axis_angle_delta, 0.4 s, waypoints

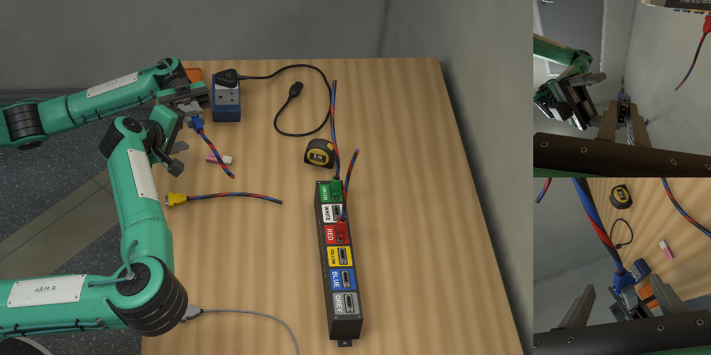R 653 -146 235, 83 22 -51, -51 -5 -86, 75. L 688 -115 213, -30 -92 23, 95 -31 2, 14. Camera 27 -1163 1429, 42 51 -75, 79 -62 2

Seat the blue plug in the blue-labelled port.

right position: 0.1 -0.9 -0.1; rotation: 0.52 0.04 0.86 13.3
left position: -0.1 0.0 0.0; rotation: -0.31 -0.92 0.24 50.7; gripper: 0.0
